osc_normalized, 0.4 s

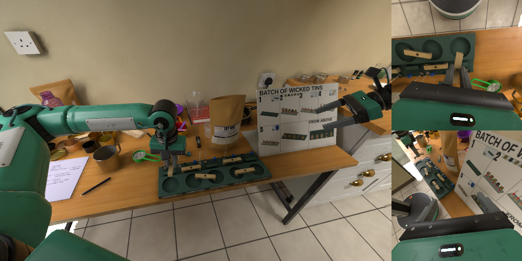R 697 -264 233, 3 77 -64, 100 -4 0, 100. L 449 220 92, 0 0 -100, -25 97 0, 15. Base. Head 18 38. Camera 137 26 526, 75 24 -62, 31 -95 0

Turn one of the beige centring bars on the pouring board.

[0.000, 0.000, 0.000, 0.000, 0.000, 0.000, -0.82, 0.010, 0.018, 0.099, 0.000, -0.003, 0.350, 1.00, 0.000, 0.000, 0.000, 0.000, 0.000]
